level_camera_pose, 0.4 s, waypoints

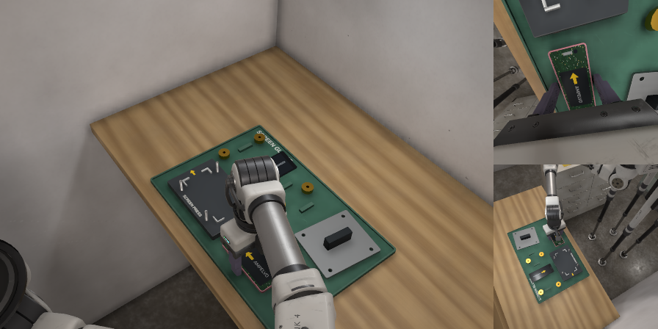R 16 802 510, 0 100 0, 81 0 59, 66. Base. Camera 819, 0 73 68, 100 -1 0
R504700378500600500581500559066 B500500500

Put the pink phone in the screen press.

R504699378500600500581500559049
